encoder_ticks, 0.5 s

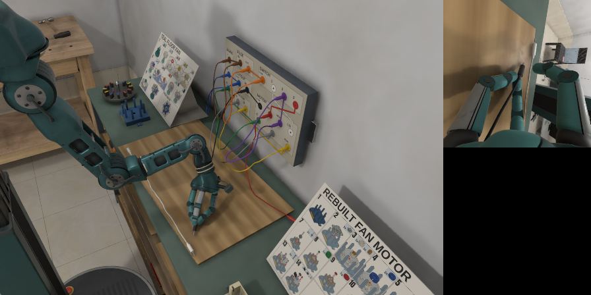R joints 6 16 88 -34 -91 165, 406 -177 882, -54 -51 -67, -84 29 46, 21, tips 0 -9 152, 35 20 153, -6 4 153. Torso joints 724. Base. Camera 121 -834 1766, 38 67 -63, 88 -48 2
2114,2234,3045,1664,1015,3926,21,0,-9,152,35,20,153,-6,4,153,724,0,0,2048

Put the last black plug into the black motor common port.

2114,2234,3045,1664,1015,3926,14,0,-8,152,26,15,155,-7,4,153,724,0,0,2048
